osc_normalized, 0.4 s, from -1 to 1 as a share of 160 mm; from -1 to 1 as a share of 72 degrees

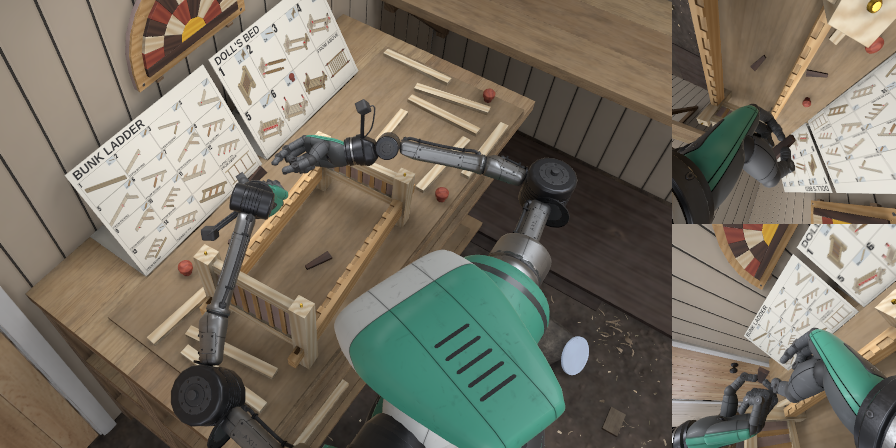R 568 -262 276, 32 95 -4, 89 -32 -32, 15, tips 15 25 124, 15 68 125, 6 43 74, -10 41 66, -21 39 59. L 597 -187 271, 82 -50 -27, 42 23 88, 3, tips 18 -33 107, 18 -58 108, 7 -44 66, -10 -42 59, -21 -41 54. Base. Camera -45 387 1320, 34 -46 -82, -81 -59 0

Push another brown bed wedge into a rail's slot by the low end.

[0.000, 0.000, 0.000, 0.000, 0.000, 0.000, 0.68, 0.000, 0.000, 0.000, 0.000, 0.000, 0.000, 0.000, 0.000, 0.000, 0.000, 0.000, 0.000, 0.000, 0.000, 0.000, -0.029, -0.060, -0.060, 0.020, -0.028, -0.040, 0.99, 0.000, 0.010, 0.001, 0.003, -0.006, 0.000, 0.000, 0.000, 0.000, 0.000, 0.000, 0.007, 0.000, 0.000, 0.000, 0.000, 0.000, 0.000]
